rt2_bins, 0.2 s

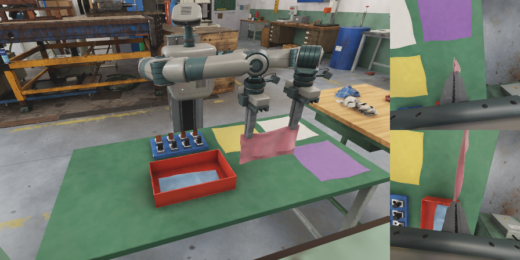R 710 49 229, 0 -1 -100, 100 0 0, 2. L 709 239 230, 0 0 -100, 100 0 0, 2. Base. Camera 1310 -316 653, -83 22 -51, 27 96 -3

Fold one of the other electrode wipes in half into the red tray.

0 128 100 128 128 128 128 252 127 100 128 128 128 128 252 128 128 128
